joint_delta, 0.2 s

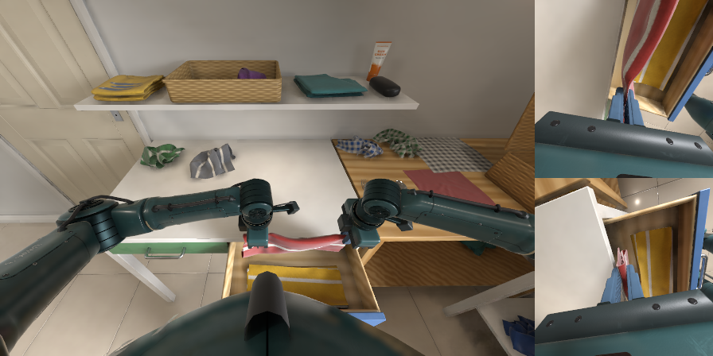R joints 59 58 -79 123 59 -82 -25, 389 -222 919, 16 -1 -99, -99 0 -16, 11. L joints 60 20 -81 109 52 -96 -5, 391 24 920, 17 1 -99, -98 -2 -17, 4. Torso joints 471. Base. Head 0 43. Camera 112 0 1405, 73 0 -68, 0 -100 0

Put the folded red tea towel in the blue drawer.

R488483493455522506473494 L484492499455520519473502 B500500500 E501499
